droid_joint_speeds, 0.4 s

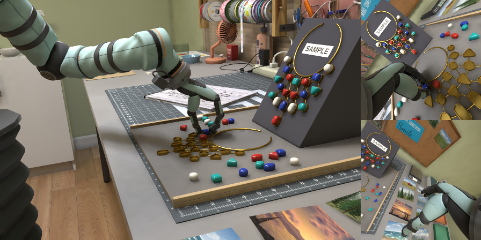R joints 124 34 -89 104 -129 93 -109, 464 56 325, 0 0 -100, 100 0 0, 81, tips 13 -10 103, 18 89 104, 3 90 105. L joints 8 46 -12 115 44 -87 71, 449 347 29, 0 0 -100, -96 -27 0, 17, tips 13 -24 105, 18 -55 105, 4 -53 106. Torso joints 232. Camera 485 -395 286, -11 95 -30, 99 10 -7

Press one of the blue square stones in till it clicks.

[0.00, 0.00, 0.00, 0.00, 0.00, 0.00, 0.00, 0.00, 0.000, 0.000, 0.000, 0.000, 0.000, 0.000, 0.000, 0.000, 0.000, 0.04, -0.14, 0.02, 0.03, -0.06, -0.31, 0.31, 0.77, -0.003, 0.001, -0.003, -0.002, 0.003, 0.000, 0.000, 0.000, -0.003, 0.000]
